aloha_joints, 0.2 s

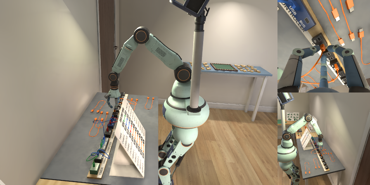R joints 1 41 108 2 26 58, 470 -8 90, 0 1 -100, 50 -87 -1, 24, tips 0 -20 146, 17 10 147, -17 10 146. Torso joints 313. Base. Camera 201 1372 843, 6 -91 -41, -100 -8 4
[0.022, 0.712, 1.891, 0.026, 0.448, 1.005, 0.17, 0.000, -0.020, 0.146, 0.017, 0.010, 0.147, -0.017, 0.010, 0.146, 0.313, 0.000, 0.000, 0.000]

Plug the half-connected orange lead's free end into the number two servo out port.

[0.024, 0.711, 1.894, 0.027, 0.447, 1.003, 0.11, 0.000, -0.016, 0.146, 0.014, 0.008, 0.147, -0.014, 0.008, 0.146, 0.313, 0.000, 0.000, 0.000]
